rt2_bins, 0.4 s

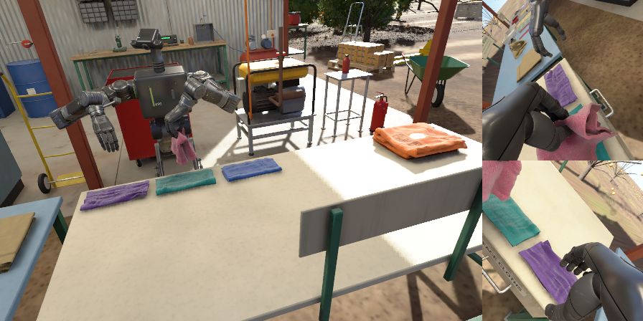R 480 -257 989, 2 0 -100, 94 35 2, 65, tips 15 7 124, 21 87 125, 4 87 125, -12 87 122, -27 85 110. L 530 24 1014, 1 -2 -100, 0 100 -2, 0, tips 14 -36 123, 21 -50 125, 4 -51 127, -13 -48 122, -28 -49 109. Base. Camera 1763 17 1516, -85 20 -48, 26 96 -6

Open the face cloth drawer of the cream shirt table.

0 130 128 127 128 129 128 82 128 128 128 128 128 128 128 128 128 128 128 128 128 128 128 130 128 127 128 129 128 254 128 128 128 128 128 128 128 128 128 128 128 128 128 128 128 129 128 128
